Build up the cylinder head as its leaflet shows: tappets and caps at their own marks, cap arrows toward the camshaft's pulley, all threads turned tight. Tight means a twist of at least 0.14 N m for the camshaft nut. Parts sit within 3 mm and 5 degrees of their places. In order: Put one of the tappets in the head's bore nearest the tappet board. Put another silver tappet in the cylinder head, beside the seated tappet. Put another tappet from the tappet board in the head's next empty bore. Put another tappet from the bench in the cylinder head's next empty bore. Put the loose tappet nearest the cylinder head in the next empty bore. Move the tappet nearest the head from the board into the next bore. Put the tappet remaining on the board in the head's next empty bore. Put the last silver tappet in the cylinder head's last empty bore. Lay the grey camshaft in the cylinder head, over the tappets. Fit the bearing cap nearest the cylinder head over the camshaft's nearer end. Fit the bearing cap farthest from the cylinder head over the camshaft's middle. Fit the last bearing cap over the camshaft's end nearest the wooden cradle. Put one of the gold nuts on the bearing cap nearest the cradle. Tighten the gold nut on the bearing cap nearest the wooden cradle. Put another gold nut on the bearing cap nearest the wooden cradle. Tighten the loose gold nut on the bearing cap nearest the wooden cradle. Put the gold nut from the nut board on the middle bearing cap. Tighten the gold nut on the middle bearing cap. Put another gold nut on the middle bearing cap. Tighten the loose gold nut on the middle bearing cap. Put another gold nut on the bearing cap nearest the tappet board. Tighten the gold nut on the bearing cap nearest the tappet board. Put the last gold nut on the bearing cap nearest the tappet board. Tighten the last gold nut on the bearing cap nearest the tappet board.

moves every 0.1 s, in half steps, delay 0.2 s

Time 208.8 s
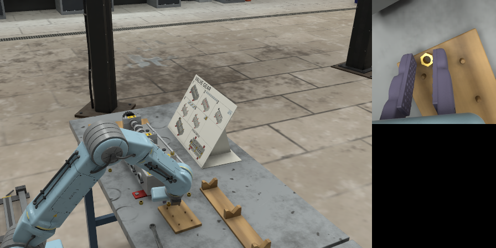C526 R493727557487582556597500522020e452632488

hold
hold
R500500500500502500480
hold
hold
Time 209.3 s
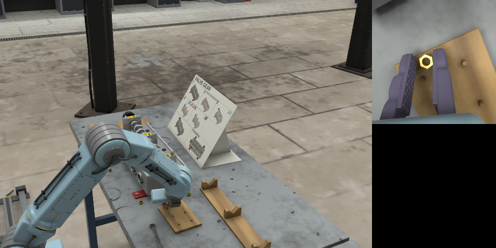C526 R492728557487582556597500522020e453633488

hold
hold
hold
R500496500499498498500
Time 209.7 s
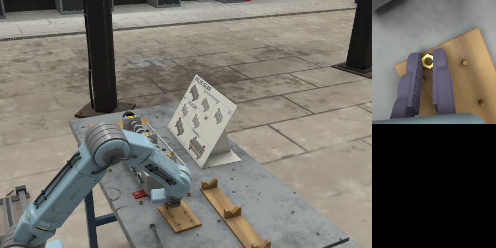C526 R492728557487582556598500522012e453633488

R499470503500492492500
R495440510501482483500
R488414521501462468500
R487398531500444452500
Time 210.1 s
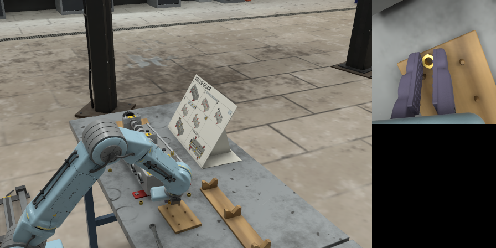C526 R492724557489582555597496526012e451631488

R484390536498434446500
R482392537496432447500
R482396537494430445500
R482402537491428444500
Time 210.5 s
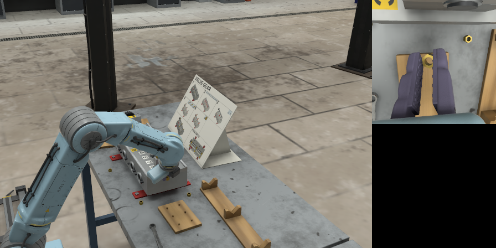C526 R489701564496586551570466563012e438623489

R480426538489426445500
R482458537488428449500e489496505
R481480539484424448500
R480496538482422449500
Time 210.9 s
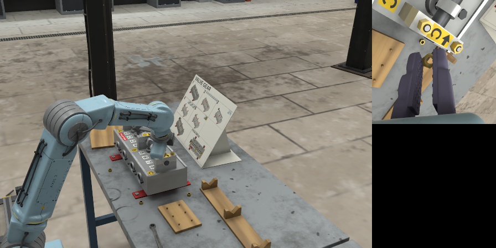C526 R484683572506589545509455589012e428619490

R477502541480420450500
R480502538478420450500
R478502538474420451500
R479502540471420453500
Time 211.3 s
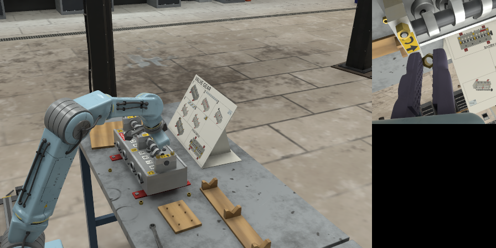C526 R480682580516591538443477579012e428619493

R479502540470420457500
R481502539468420458500
R480502538466420458500
R478502538462420459500
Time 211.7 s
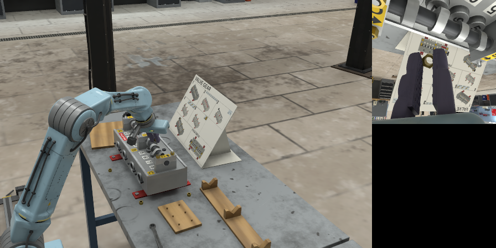C526 R475682589527591531406517531012e429620499

R478500538459420462500
R478502538458422465500
R481502539456420466500
R479500540454422466500
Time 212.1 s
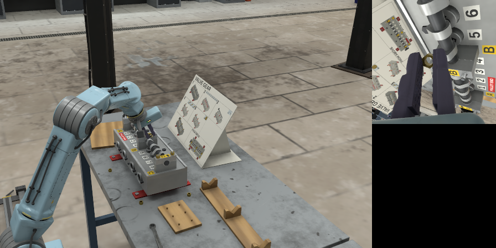C526 R471682597538590524417544465012e429623507

R478500538450424467500e501520544
R478500538449424470500
R480502538447426472500
R480502536448430474500
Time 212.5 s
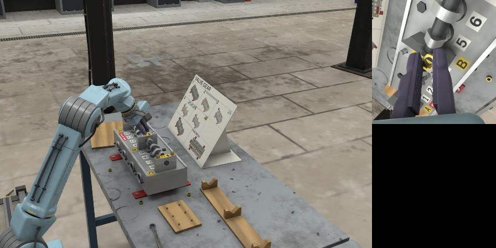C526 R466682605548586516465536414012e429627516

R484508530459446481500
R491514519471462486500
R495512510483480493500
hold
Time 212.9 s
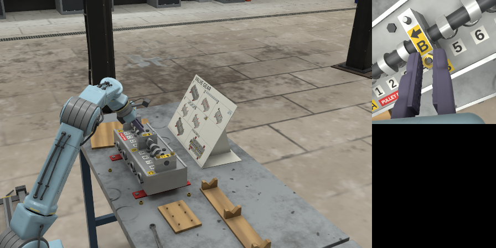C526 R463683612556582511512505401012e427631526

hold
hold
R498506501
R499516503
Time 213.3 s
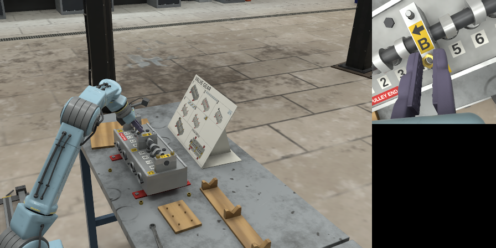C526 R462685613557581510518500402012e427632528

R501520502
R500518500
hold
R500506500
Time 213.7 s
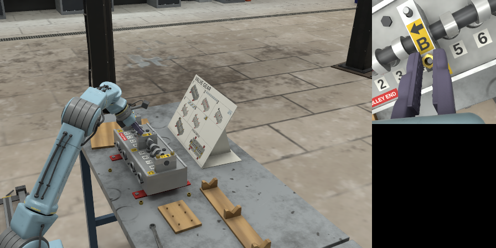C526 R462688613557581510518500402012e427632528

hold
hold
R500506500498500501510
hold
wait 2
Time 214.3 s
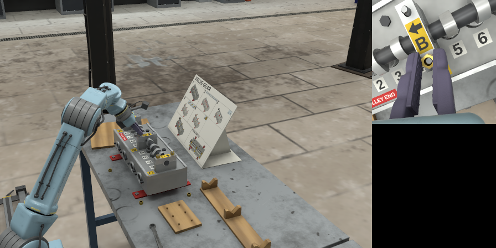C526 R462688613558581510518500402017e427632528

R500488500
R501466497
R499458496504506507500
R497472497512520517500
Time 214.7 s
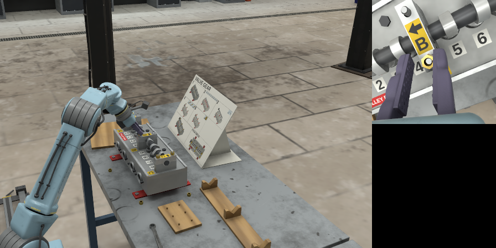C526 R462687613557581510518500402022e427632529

R498490501517538528500
R494498502521554540500
R492502502521566546500
R492504500517572547500e532530522
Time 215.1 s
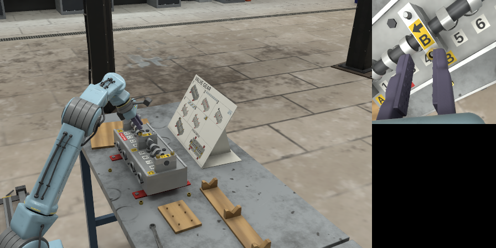C526 R461682613545589508497511401022e427632528

R492504500510572545500e530534524
R492506500505570542500e525534526
R492510502500558534500e520530523
R496518501499538523500
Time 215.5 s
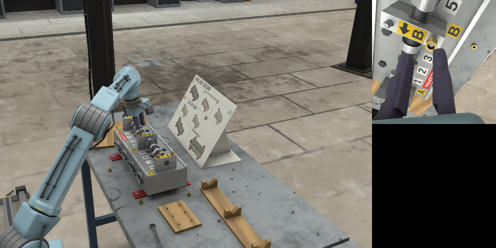C526 R460682613515599502443511419022e433638532

R498526501500520513500
R501532502
R501526502
R503514501
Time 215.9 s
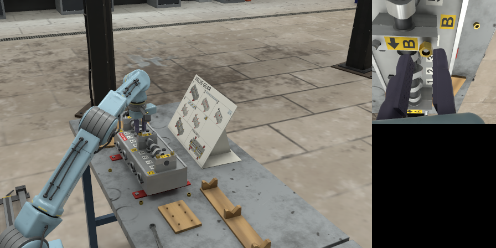C526 R459687613500600501424500435022e437643535

R502502499500500500500
hold
R500500500
R500500500500500500478
hold
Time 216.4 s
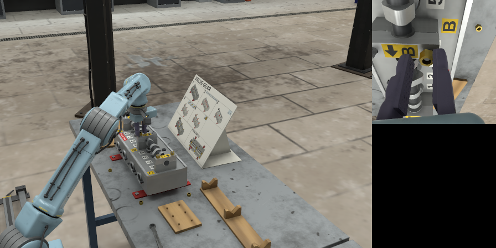C526 R459689614500600500424500435022e438643535

hold
hold
hold
hold
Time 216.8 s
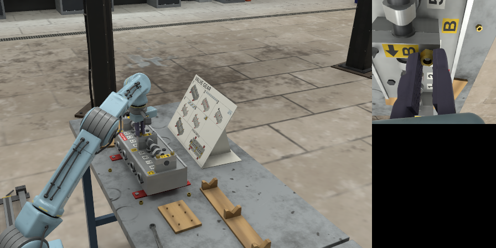C526 R459689614500600500424500435012e438643535

R498500501498510501500
R498500501498526501500
R499500503500552500500
R499500504500580500500
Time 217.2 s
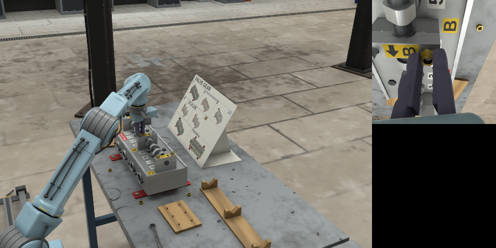C526 R459689614500600500422500438012e438644535

R499500504499596498500
R499500504499602498500
R500500506499604498500
R502500506497604499500e493506511
